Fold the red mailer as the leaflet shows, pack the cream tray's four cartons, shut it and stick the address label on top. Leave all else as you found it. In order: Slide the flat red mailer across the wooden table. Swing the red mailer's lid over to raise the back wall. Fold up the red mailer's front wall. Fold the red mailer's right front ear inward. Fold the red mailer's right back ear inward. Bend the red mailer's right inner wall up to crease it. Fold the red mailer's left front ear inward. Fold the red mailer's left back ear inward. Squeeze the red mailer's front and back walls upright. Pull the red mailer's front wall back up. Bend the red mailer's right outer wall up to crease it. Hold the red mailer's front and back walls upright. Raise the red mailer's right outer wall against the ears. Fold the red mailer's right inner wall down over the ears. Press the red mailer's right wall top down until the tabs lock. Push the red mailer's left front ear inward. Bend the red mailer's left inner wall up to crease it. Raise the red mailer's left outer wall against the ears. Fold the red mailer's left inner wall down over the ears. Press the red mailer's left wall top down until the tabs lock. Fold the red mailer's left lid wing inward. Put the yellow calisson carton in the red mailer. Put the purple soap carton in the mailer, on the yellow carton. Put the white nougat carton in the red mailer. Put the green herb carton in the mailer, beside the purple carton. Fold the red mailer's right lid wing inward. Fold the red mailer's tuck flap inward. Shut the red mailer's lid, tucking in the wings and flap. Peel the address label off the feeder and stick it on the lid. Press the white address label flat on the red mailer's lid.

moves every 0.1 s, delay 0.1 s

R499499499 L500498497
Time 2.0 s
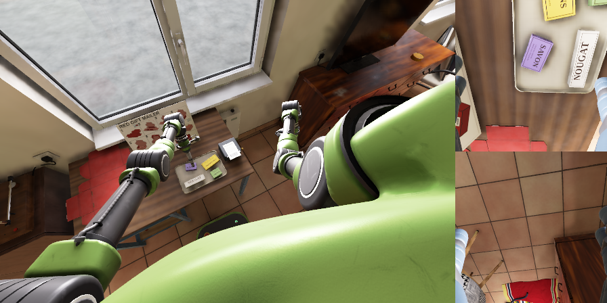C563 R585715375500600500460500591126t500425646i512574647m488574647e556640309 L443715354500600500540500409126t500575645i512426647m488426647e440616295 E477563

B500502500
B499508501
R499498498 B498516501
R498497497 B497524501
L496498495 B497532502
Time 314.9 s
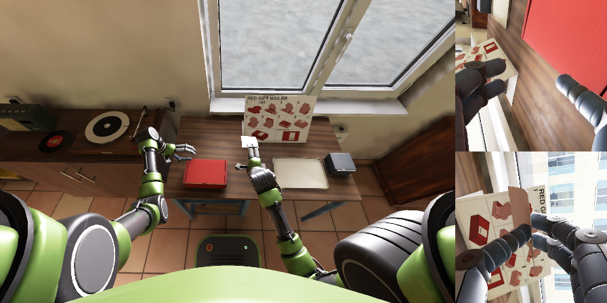C557 R518662356491512599504401512000t500493644i512505646m488505646e564651228 L449689363588547505454588487050t500534645i512467647m488467646e434645280 E500558

R436520481t500516492m500483491
R437523480499498502500
R439527479
R442532478497499499500
R445537478496500498500
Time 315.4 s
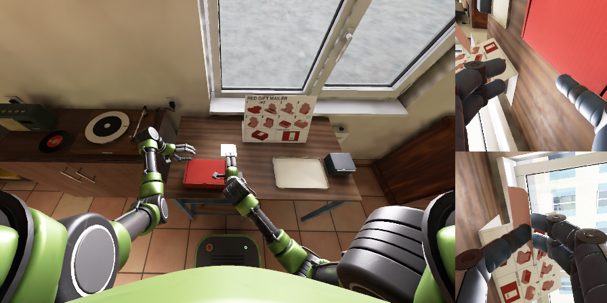C557 R494672349490513599505401513000t500493644i512505646m488505646e563652237 L449689363588547505454588487050t500534645i512467647m488467646e434645280 E500558

R449540478495500497500
R452539478495500496500
R460534481496500497500
R468527484496500497500
R480517490
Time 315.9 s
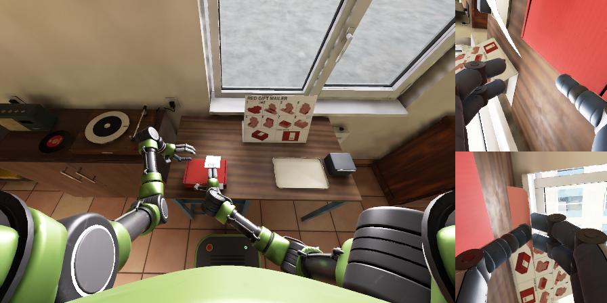C557 R476686341491518598501402519000t500493644i512505646m488505646e555653244 L450689363588547505454588487050t500534645i512467647m488467646e434645280 E500558

hold
R497503497499500500500
hold
hold
hold
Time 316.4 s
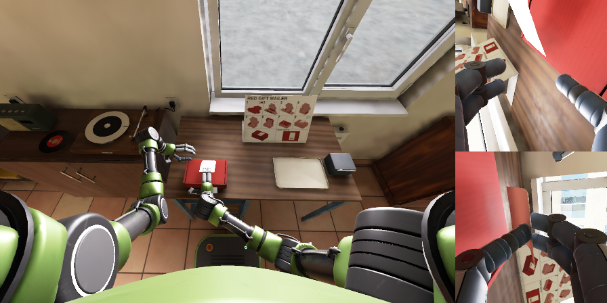C557 R473689340491520598500402520000t500493644i512505646m488505646e553653246 L449689363588547505454588487050t500534645i512467647m488467646e434645280 E500558

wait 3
R502500500
hold
hold
R501499499
hold
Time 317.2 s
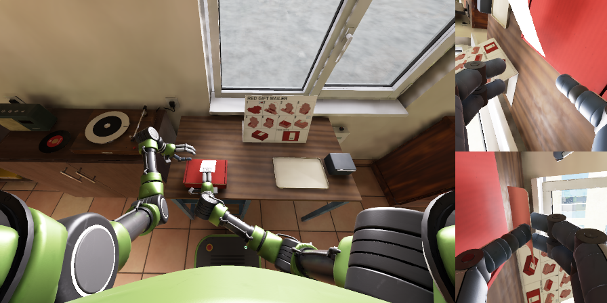C557 R474689340491520598500402520000t500493644i512505646m488505646e553653245 L449689363588547505454588487050t500534645i512467647m488467646e434645280 E500558

hold
R501505499 L509500498500500501500
R502510499 L518500498499501503500
R502513499498501500500 L527501497498502504500
R502513499495501501500 L532501497498502505500
R502510499490501501500 L535501497497502505500
R501508498486500501500 L536501497497502505500
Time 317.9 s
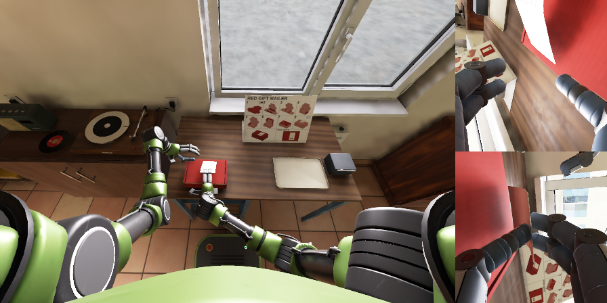C557 R474693340492523597501403523000t500493644i512505646m488505646e552653246 L457689362586550503450586486050t500534645i512467647m488467646e437645279 E500558

R501506498484499501500 L536501497497502506500
R500505498483499501500 L536502496498502505500
R500504498484500500500 L533505496498502505500
R500503499486500500500 L530509496
L525512497
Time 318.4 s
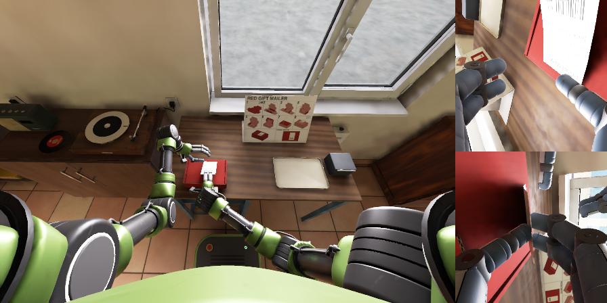C557 R474696339492542590501410543000t500493644i512505646m488505646e550652248 L470691361583556499444581484050t500534645i512467647m488467646e442646279 E500558

R501501499 L521515498
R501500499498500500500 L515515498
L511514498
L506513497
L503511498
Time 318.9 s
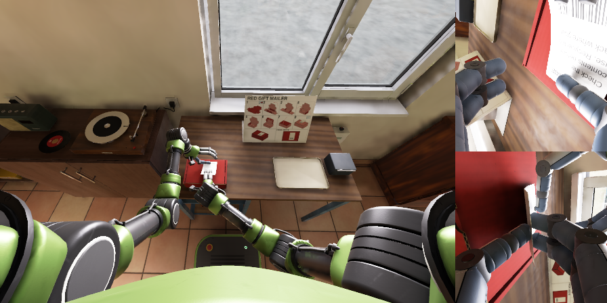C557 R474696339492548587501412548000t500493644i512505646m488505646e549652248 L477697361582557498443581484050t500534645i512467647m488467646e444646278 E500558

L501508498
hold
hold
Lt500505501
L501502499500500500500t500507502
